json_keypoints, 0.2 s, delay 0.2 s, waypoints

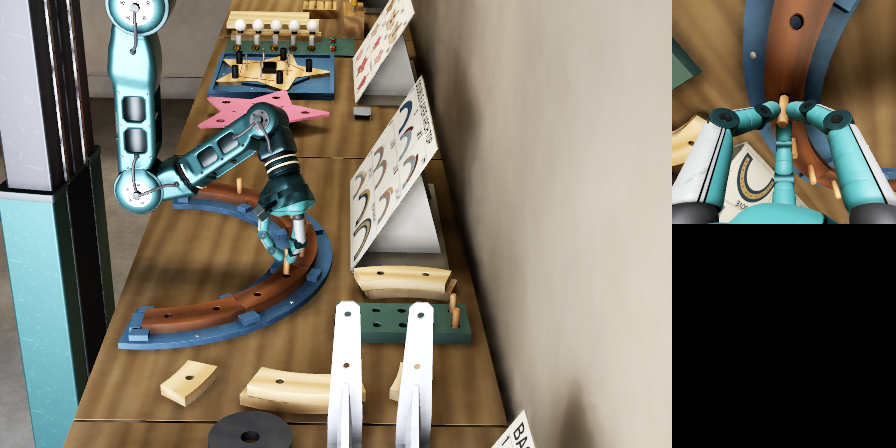R 332 -25 930, 0 0 -100, -66 75 0, 8, tips 0 -13 152, 10 6 152, -11 6 152. Base. Camera 635 -1575 1788, -12 88 -45, 99 15 2
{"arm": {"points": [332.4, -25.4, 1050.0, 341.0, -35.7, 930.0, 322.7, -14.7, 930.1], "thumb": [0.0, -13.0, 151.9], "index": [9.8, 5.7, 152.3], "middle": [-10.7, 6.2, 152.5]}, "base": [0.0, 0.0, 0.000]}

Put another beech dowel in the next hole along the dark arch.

{"arm": {"points": [332.3, -25.4, 1038.0, 338.4, -32.7, 918.0, 325.3, -17.6, 918.1], "thumb": [0.0, -8.4, 149.3], "index": [3.3, 2.0, 149.1], "middle": [-5.5, 2.1, 149.9]}, "base": [-0.1, 0.0, 0.000]}
